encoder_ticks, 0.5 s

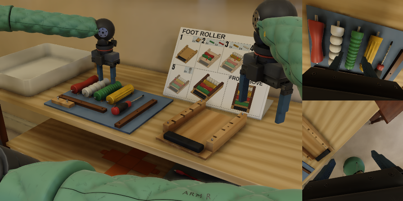R joints 133 78 -114 116 -75 102 -114, 603 -497 249, 1 0 -100, -48 -88 -1, 110. L joints 105 40 -107 95 101 -82 54, 836 193 81, 0 0 -100, 3 -100 0, 54. Torso joints 464. Base. Camera -125 -674 611, 75 50 -44, 56 -83 0
3566,2935,749,3366,1198,3209,752,110,3246,2504,830,3127,3193,1119,2659,54,464,0,0,2048

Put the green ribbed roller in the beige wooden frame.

3566,2935,748,3367,1198,3208,753,110,3224,2501,816,3124,3176,1146,2660,54,465,0,0,2048
